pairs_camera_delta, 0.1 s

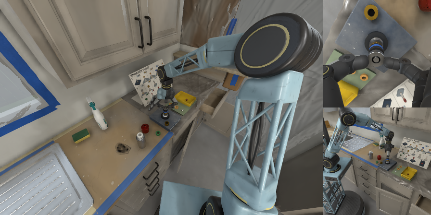R 27 -1 849, -1 72 70, -100 -6 5, 26, tips 0 -27 158, 30 111 168, 0 22 160, -30 113 166. Base. Head 10 44. Camera 1641, 0 -72 -70

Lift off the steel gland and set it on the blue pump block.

position x=-4 y=-19 z=-20 rotation rx=+0.0 ry=+1.4 rz=+1.4 grip=-15 thumb thumb_x=+0 thumb_y=+8 thumb_z=-3 index index_x=+0 index_y=-5 index_z=+3 middle middle_x=+0 middle_y=-10 middle_z=-5 ring ring_x=+0 ring_y=-8 ring_z=+5 | base forward=+0 left=+0 turn_left=+0.0
